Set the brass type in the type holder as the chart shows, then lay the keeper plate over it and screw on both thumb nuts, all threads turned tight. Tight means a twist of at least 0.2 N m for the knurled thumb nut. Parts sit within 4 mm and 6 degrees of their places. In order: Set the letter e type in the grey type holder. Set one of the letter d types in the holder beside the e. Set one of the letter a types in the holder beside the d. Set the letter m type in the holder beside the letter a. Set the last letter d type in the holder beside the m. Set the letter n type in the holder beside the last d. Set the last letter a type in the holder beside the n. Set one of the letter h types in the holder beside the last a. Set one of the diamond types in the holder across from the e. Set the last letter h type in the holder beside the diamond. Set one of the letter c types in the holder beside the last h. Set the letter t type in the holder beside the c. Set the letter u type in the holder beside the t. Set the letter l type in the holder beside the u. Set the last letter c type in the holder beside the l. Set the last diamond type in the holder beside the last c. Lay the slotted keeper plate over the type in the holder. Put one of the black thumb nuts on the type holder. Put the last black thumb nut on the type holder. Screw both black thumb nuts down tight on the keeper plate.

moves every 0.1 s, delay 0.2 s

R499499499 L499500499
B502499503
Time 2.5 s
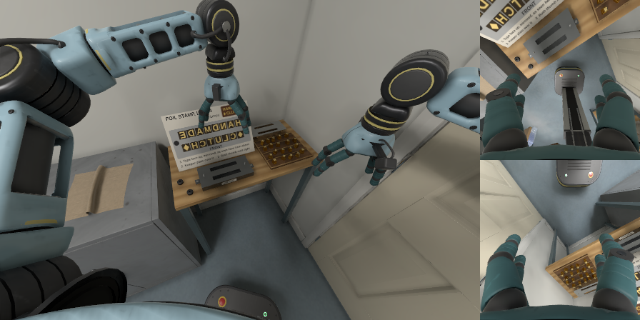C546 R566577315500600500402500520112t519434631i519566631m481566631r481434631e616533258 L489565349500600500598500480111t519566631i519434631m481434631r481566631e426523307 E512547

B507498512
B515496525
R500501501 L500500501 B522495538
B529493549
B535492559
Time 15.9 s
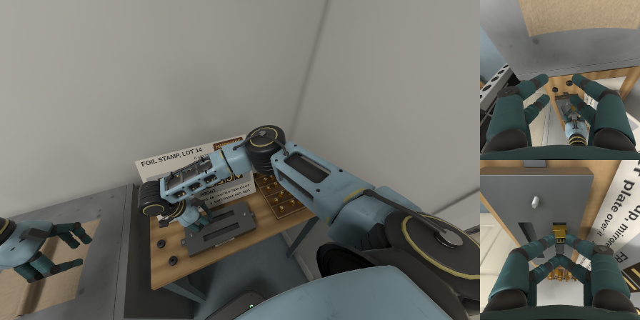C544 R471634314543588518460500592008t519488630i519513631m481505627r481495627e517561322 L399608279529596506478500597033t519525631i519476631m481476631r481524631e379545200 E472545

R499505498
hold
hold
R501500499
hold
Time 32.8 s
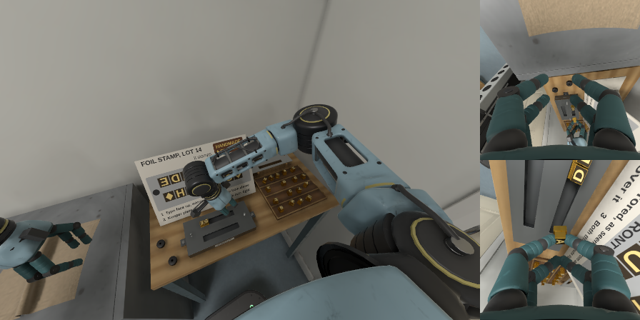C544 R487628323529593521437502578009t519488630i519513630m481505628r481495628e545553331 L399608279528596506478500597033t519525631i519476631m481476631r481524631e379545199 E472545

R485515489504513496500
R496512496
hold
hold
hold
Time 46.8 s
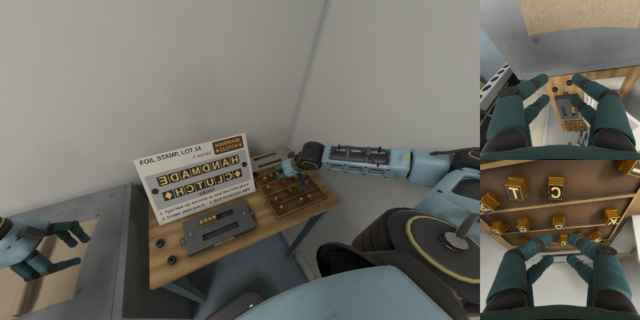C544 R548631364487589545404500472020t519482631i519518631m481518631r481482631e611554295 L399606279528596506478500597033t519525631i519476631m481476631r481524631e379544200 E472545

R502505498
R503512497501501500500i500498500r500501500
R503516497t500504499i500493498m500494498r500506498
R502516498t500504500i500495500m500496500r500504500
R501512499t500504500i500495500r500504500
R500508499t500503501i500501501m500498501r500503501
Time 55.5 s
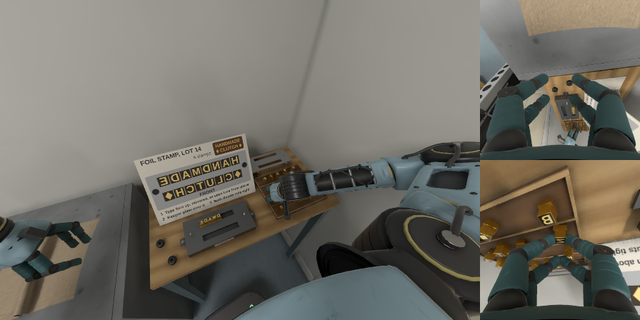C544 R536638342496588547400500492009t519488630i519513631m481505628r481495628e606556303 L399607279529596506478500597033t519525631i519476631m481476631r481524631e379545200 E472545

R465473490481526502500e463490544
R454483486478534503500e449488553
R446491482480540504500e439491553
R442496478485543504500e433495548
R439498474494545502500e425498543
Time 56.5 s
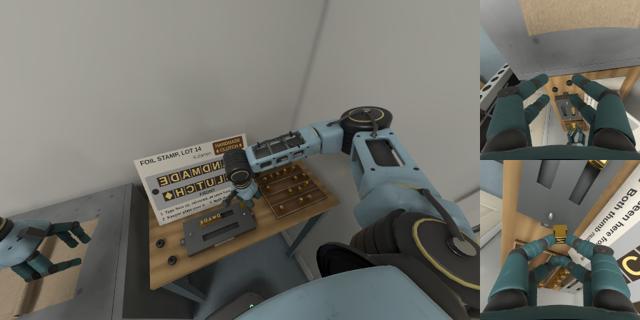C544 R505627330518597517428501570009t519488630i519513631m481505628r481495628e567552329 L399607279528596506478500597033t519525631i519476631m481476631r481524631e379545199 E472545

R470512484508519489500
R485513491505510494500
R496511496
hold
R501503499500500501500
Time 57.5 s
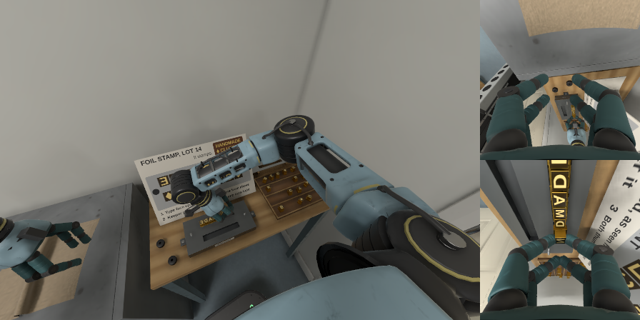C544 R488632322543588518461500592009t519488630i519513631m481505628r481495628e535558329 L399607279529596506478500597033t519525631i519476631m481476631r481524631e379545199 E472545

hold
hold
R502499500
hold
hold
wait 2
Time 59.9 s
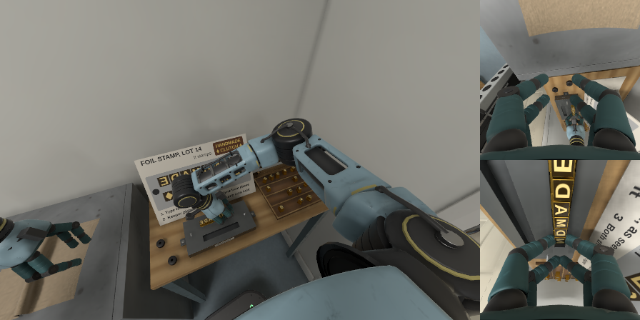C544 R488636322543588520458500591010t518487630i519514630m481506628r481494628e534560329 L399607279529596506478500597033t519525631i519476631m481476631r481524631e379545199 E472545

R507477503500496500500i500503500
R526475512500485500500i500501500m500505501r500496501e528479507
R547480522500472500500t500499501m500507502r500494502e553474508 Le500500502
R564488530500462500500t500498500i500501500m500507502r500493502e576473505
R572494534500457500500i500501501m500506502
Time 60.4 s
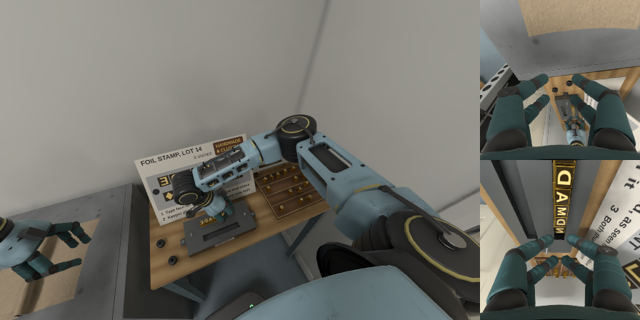C544 R490631323542588522454500589018t518483631i519518630m481510629r481489629e538557330 L399607279529596506478500597033t519525631i519476631m481476631r481524631e380545199 E472545

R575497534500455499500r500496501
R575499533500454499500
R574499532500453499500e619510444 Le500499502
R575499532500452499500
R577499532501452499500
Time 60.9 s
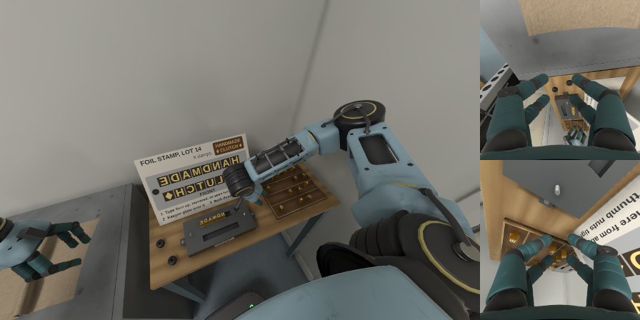C544 R516628337523589540413500550021t518482631i519519631m481518631r481482631e573549328 L399607279529596506478500597033t519525631i519476631m481476631r481524631e379545199 E472545

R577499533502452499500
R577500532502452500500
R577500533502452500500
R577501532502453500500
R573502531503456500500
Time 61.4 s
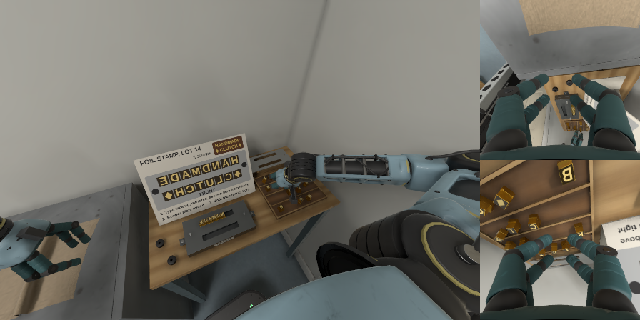C544 R544628350493589544401499486021t518481631i519519631m481518631r481482631e612556292 L399606279529596506478500597033t519525631i519476631m481476631r481524631e378544200 E472545

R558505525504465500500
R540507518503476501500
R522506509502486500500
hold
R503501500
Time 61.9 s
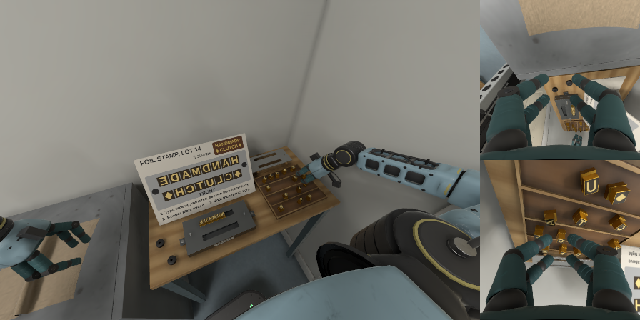C544 R569630361470589535423499437021t518481631i519519631m481518631r481481631e617555277 L399606279529596506478500597033t519525631i519476631m481476631r481524631e378544200 E472545

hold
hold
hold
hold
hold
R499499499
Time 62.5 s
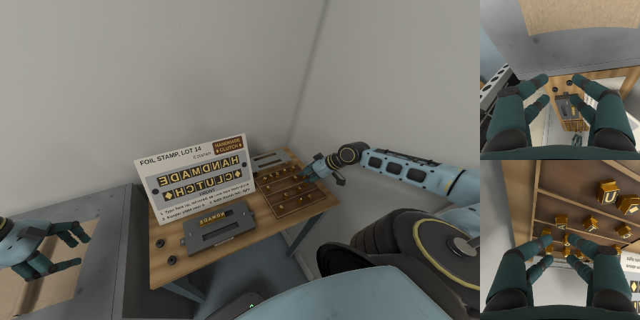C544 R572631363468589534427500432021t518481631i519519631m481518631r481481631e617555278 L399606279528596506478500597033t519525631i519476631m481476631r481524631e379544200 E472545

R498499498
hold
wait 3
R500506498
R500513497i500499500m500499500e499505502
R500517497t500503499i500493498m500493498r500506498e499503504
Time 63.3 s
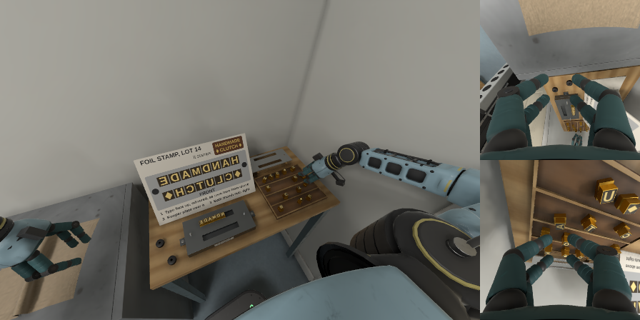C544 R571631362468589534427500432021t518481631i519519631m481518631r481481631e617555278 L399606279528596506478500597033t519525631i519476631m481476631r481524631e379544200 E472545

R500516497t500503501i500495500m500495500r500504501
R500512498t500503501i500495500m500496500r500504501
R500508498t500503501i500496501m500497501r500503501
Rt501500500i500496500m500496500r500505500
Rt500508497i500489495m500490496r500511495
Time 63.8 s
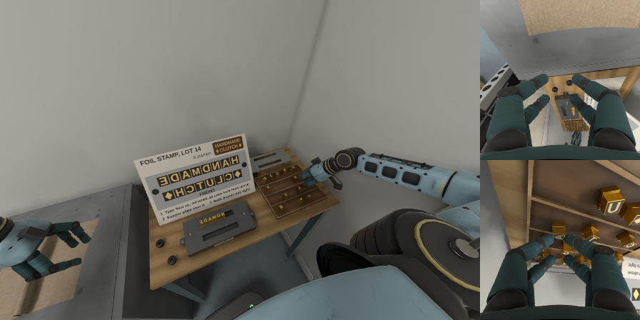C544 R571637362468588534427500432014t518484631i519514631m481513631r481485631e617556279 L399607279528596506478500597033t519525631i519476631m481476631r481524631e379544200 E472545

Rt500516492i500477487m500479488r500522488
R500498499t500523488i500470480m500473482r500527482
R500490499t500521489i500471482m500477485r500523485
R498480498t500521490i500470481m500477485
R486470493500495500500
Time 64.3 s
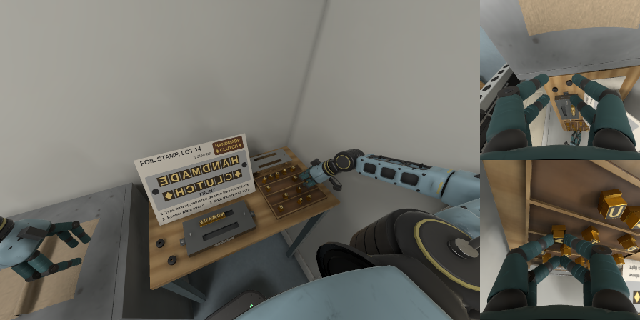C544 R571638362469589534427500432009t518486630i519511631m481505628r481495628e617556280 L399607279528596506478500597033t519525631i519476631m481476631r481524631e379544200 E472545

R471465486500489500500
R452470478500481500500e500500500
R439481472500475500500e497501511
R430491468500471501500e495501520
R427496467500469501500
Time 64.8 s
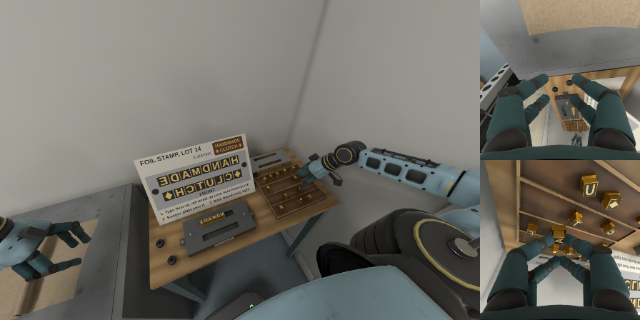C544 R564628358466589531433500426008t518487630i519511631m481505628r481495628e617555277 L399607279528596506478500597033t519525631i519476631m481476631r481524631e379544200 E472545

R426498465500469501500
R425499464500469501500
R425499464500469501500
R425500464499468501500
R425499464499468500500
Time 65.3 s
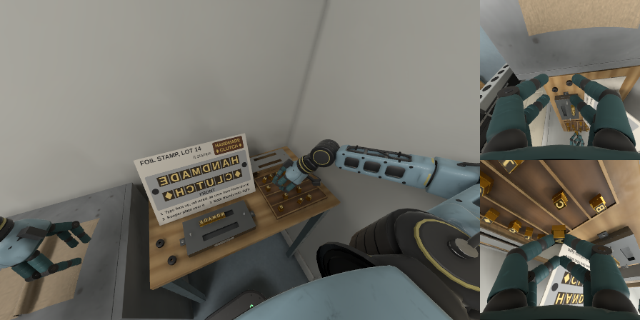C544 R535626345456589516468501405008t518487630i519511631m481505628r481495628e614555288 L399607279528596506478500597033t519525631i519476631m481476631r481524631e379544200 E472545

R425500463499468500500e457495561
R425500463500468501500e447494560
R427501464500469501500
R435505468500472501500
R445510472500477501500
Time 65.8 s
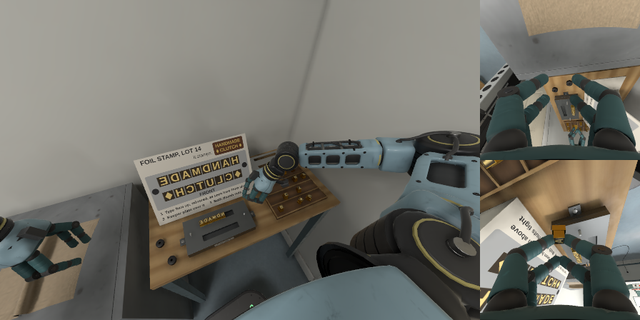C544 R506626331454589495510500401008t518487630i519511631m481505628r481495628e600553310 L399607279528596506478500597033t519525631i519476631m481476631r481524631e379544200 E472545

R464515481500485501500
R481516489
R493512495
hold
hold
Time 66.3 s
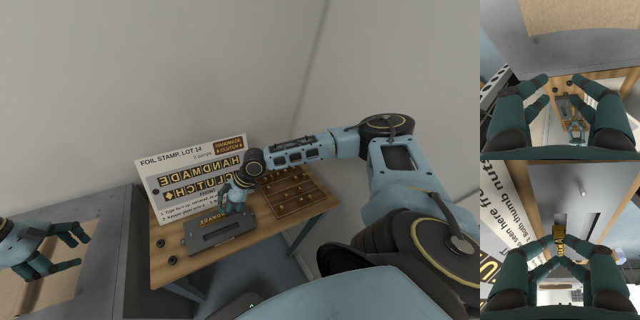C544 R487630321457589482538499408008t518487630i519511631m481505628r481495628e582554324 L399607279529596506478500597033t519525631i519476631m481476631r481524631e379544199 E472545

hold
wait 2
R501500499i500469480
R502500499
hold
R502500500
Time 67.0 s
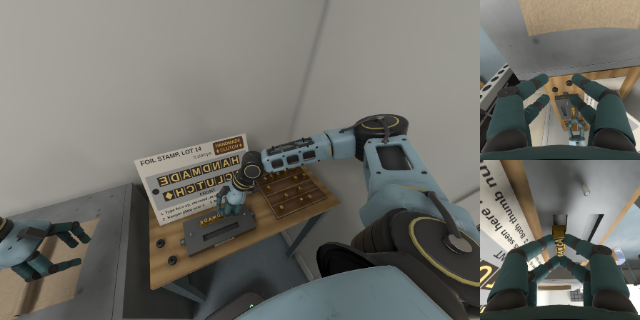C544 R486632321457588482539500408008t518487630i519511631m481505628r481495628e580555325 L399607279529596506478500597033t519525631i519476631m481476631r481524631e379544199 E472545

hold
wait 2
R500501498500499500500
R499503497
R499505497
R499506498
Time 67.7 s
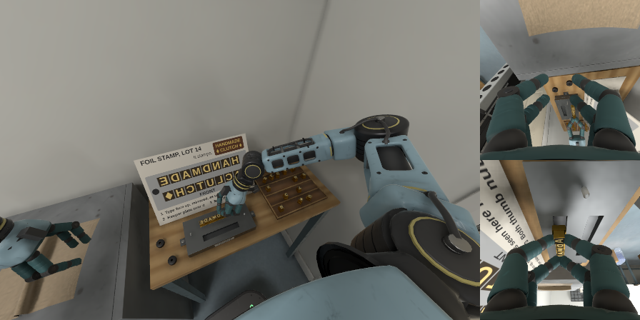C544 R486632321457588482539500408008t518487630i519511631m481505628r481495628e581555324 L399607279529596506478500597033t519525631i519476631m481476631r481524631e379544200 E472545

R499507498
R499507498
R498508499t500520491i501469480
R498505499
R498503499
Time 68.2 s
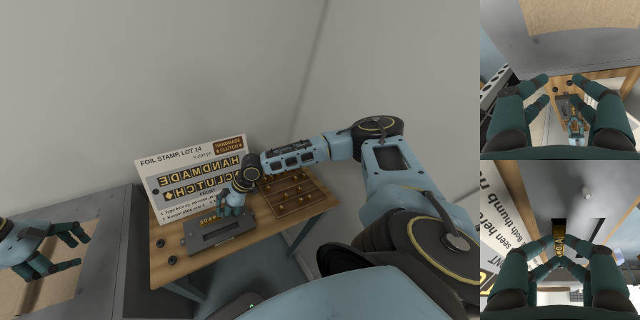C544 R485635320457588481540500408008t518487630i519511631m481505628r481495628e579556325 L399607279529596506478500597033t519525631i519476631m481476631r481524631e379544200 E472545

hold
hold
hold
Rt500515494i501476487m500482490r500518490
R500502499t500505498i500491496m500494497r500506497
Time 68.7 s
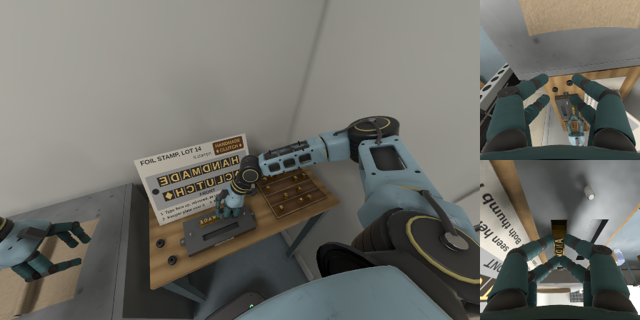C544 R484636320457588481539500408008t518486630i519511630m481505628r481495628e578556326 L399607279528596506478500597033t519525631i519476631m481476631r481524631e379544200 E472545

R500501499t500499500i500501500m500501500r500499500
R500499499t500497500i500503500m500503500r500497500
R502488500t500497500i500503500m500503500r500497500e503494499
R506478504500501500500e510490496
R523474517500503500500e525489488
R541479531500504500500i500503500m500505501r500495501e537492480
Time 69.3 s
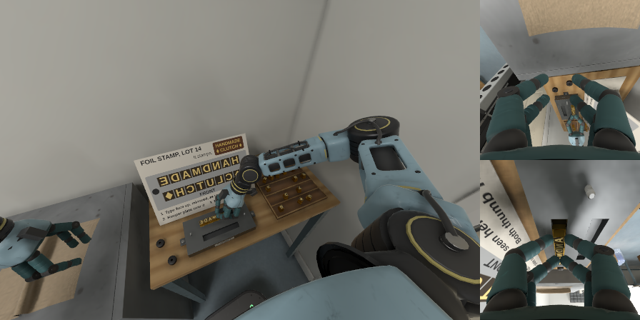C544 R485635320457588481540500408015t518483630i519514631m481508628r481492628e578556325 L399607279529596506478500597033t519525631i519476631m481476631r481524631e379544200 E472545

R556488542m500507502r500493502e543495474
R564494547500501500500m500507502r500493502
R567498548t500499501i500502501m500506502r500495502
R568499549500501500500r500497501
R566500550500508500500r500498501
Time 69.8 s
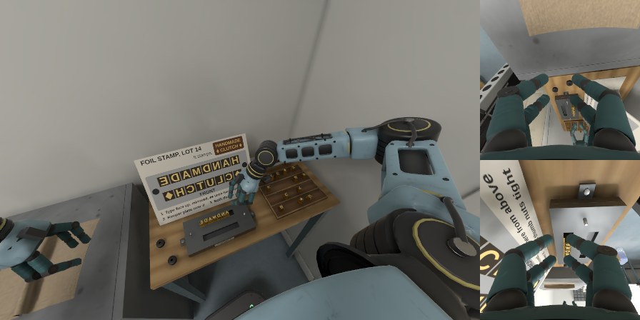C544 R499628332456588483536500407019t518482630i519517631m481514630r481485630e591553318 L399607279529596506478500597033t519525631i519476631m481476631r481524631e379544200 E472545

R562500551500516500500
R550501550500528500500m500501500
R536502547500539499500r500499500
R517505539500545499500
R502506531501546499500
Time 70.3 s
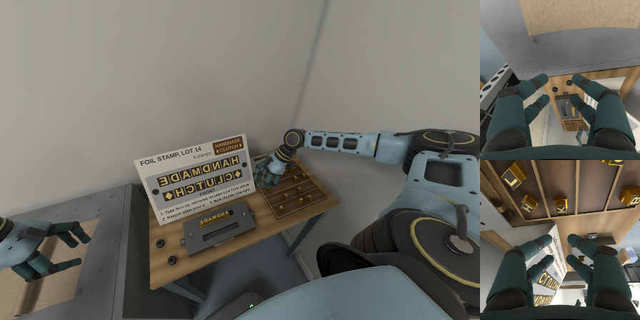C544 R524628352454588489523500403021t518481631i519519631m481518631r481482631e601554309 L399607279529596506478500597033t519525631i519476631m481476631r481524631e379544200 E472545

R492508520501538500500
R490508512501528500500
R492506505501516500500
R496503502501508500500
hold
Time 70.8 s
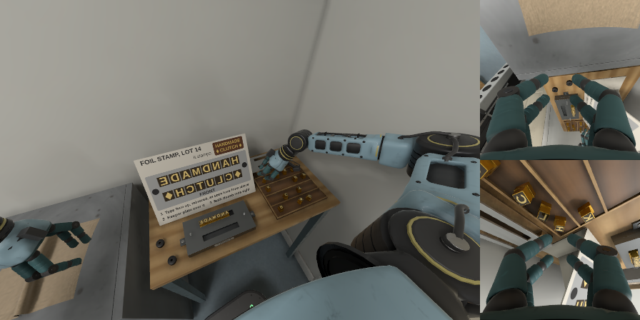C544 R526631365456589514469499405021t518481631i519519631m481518631r481481631e602554308 L399607279528596506478500597033t519525631i519476631m481476631r481524631e379544200 E472545

hold
hold
hold
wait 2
R499499499
hold
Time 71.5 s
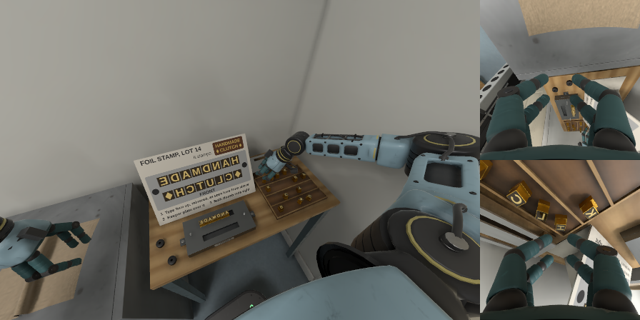C544 R525632366457588518462500407021t518481631i519519631m481518631r481481631e602554308 L399607279529596506478500597033t519525631i519476631m481476631r481524631e379544200 E472545

hold
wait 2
R501506498
R501512497
R501516497
R500516498t500506500i500494500m500495500r500505500e495501506
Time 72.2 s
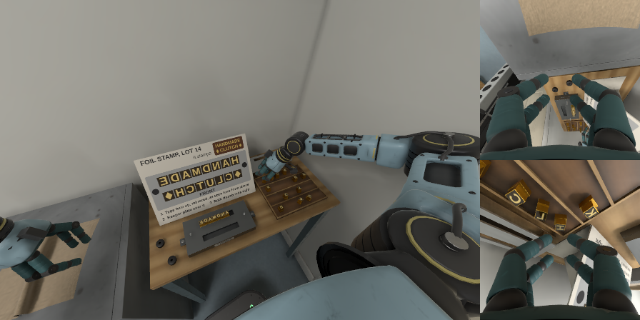C544 R525633366457588518462500407021t518481631i519519631m481518631r481481631e602555308 L399607279528596506478500597033t519525631i519476631m481476631r481524631e379544200 E472545

R500512499e495499506
R500507499t500506500i500494500m500495500r500505500
R500504499t500500499i500497500m500495500r500505500
Rt500502499i500497499m500499500r500501500
Rt500511496i500485494m500488495r500512495
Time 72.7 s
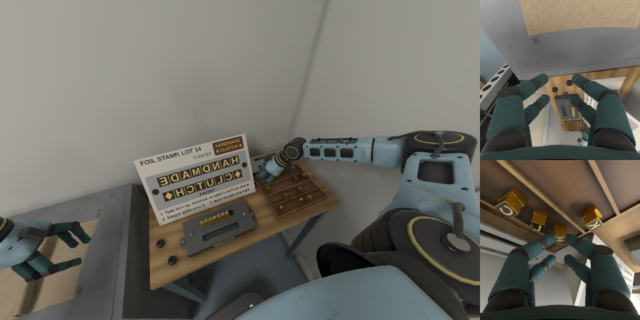C544 R525638366457588518462500407012t518486632i519514632m481514631r481486631e600555310 L399607279528596506478500597033t519525631i519476631m481476631r481524631e379544199 E472545

R501498499t500519492i500474487m500478488r500522488
R501489499t500523488i500467480m500472482r500528482
R501479496t500521489i500468480m500479486r500522486
R502469482500497500500t500520490i500469481m500479487r500521487
R501465465500492500500t500519491m500480488r500520488
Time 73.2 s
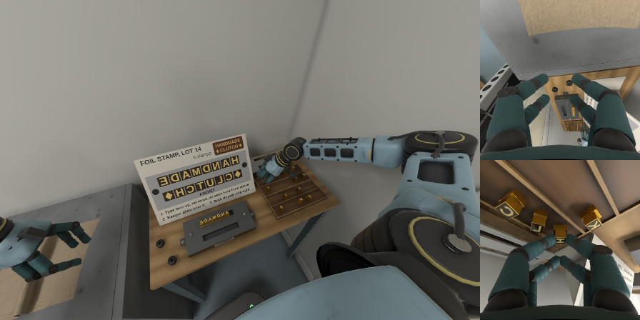C544 R525637365457588518462500407009t518488630i519513632m481505628r481495628e600555310 L399607279529596506478500597033t519525631i519476631m481476631r481524631e379544199 E472545

R487471449500483500500i500469482
R469482440500473500500
R451492438499466500500
R439497440499462500500
R434499443499460500500e462496542
